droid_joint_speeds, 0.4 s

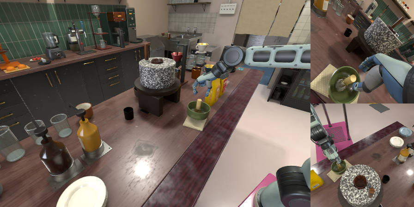R joints -30 -11 -20 110 8 44 -19, 724 25 1065, 0 0 -100, 91 41 0, 39, tips 12 13 105, 20 65 106, 5 64 105, -8 35 49, -19 34 45. Camera 323 547 1406, 71 -45 -54, -54 -84 -1

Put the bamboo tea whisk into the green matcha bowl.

[0.20, -0.18, 0.30, -0.10, -0.40, 0.23, 0.71, 0.46, 0.000, 0.000, 0.000, 0.000, 0.000, 0.000, 0.000, 0.000, 0.000, 0.000, -0.003, 0.010, 0.000, -0.001, 0.005]
